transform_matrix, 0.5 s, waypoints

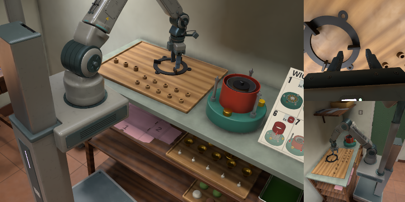R 582 -2 71, 1 0 -100, -48 -87 -1, 56. Base. Camera -450 -823 786, 59 55 -59, 71 -71 4
matrix: 0.875 -0.484 0.014 0.582 -0.484 -0.875 0.000 -0.002 0.012 -0.007 -1.000 0.071; gripper: 0.056
base: 0.000 0.000 0.000

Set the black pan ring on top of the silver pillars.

matrix: 0.871 -0.492 0.005 0.586 -0.492 -0.871 0.002 -0.003 0.003 -0.004 -1.000 0.031
